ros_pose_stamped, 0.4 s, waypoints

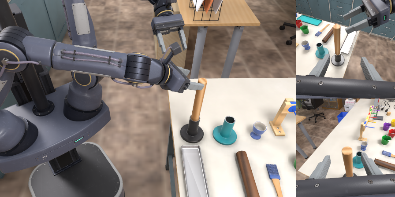R 404 415 311, 13 86 -50, 99 -15 0, 70. L 249 468 326, 78 -26 -57, -31 -95 0, 70. Camera 814 -56 825, -58 42 -70, 58 81 0
right_pose: {position: {x: 0.4044, y: 0.4151, z: 0.3112}, orientation: {x: -0.657, y: -0.563, z: -0.380, w: 0.327}}
right_gripper: {position: 0.0700}
left_pose: {position: {x: 0.2486, y: 0.4679, z: 0.3257}, orientation: {x: 0.874, y: -0.141, z: 0.459, w: 0.075}}
left_gripper: {position: 0.0700}

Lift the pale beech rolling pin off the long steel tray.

right_pose: {position: {x: 0.4133, y: 0.4490, z: 0.2726}, orientation: {x: -0.659, y: -0.562, z: -0.382, w: 0.321}}
left_pose: {position: {x: 0.2486, y: 0.4680, z: 0.3256}, orientation: {x: 0.874, y: -0.141, z: 0.459, w: 0.075}}
